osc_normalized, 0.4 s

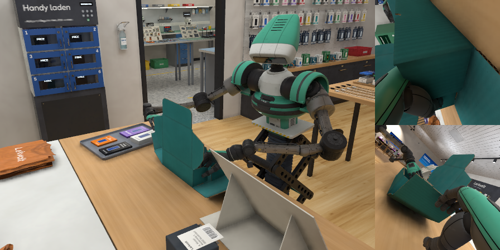R 578 -290 83, 19 66 -73, 10 72 68, 62, tips 15 8 124, 21 85 125, 4 85 125, -12 86 122, -27 88 109. L 608 126 40, 82 1 -57, -2 100 -1, 0, tips 10 -39 123, 21 -52 124, 4 -51 125, -13 -51 122, -28 -51 109. Base. Camera 1305 1065 706, -52 -78 -35, -83 56 -2

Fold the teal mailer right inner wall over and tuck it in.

[0.033, 0.310, -0.062, 0.079, -0.008, -0.006, -0.29, 0.000, 0.000, 0.000, 0.000, 0.000, 0.000, 0.000, 0.000, 0.000, 0.000, 0.000, 0.000, 0.000, 0.000, 0.000, 0.000, 0.000, 0.000, 0.000, 0.000, 0.000, 0.99, 0.000, 0.000, 0.000, 0.000, 0.000, 0.000, 0.000, 0.000, 0.000, 0.000, 0.000, 0.000, 0.000, 0.000, 0.000, 0.000, 0.000, 0.000]
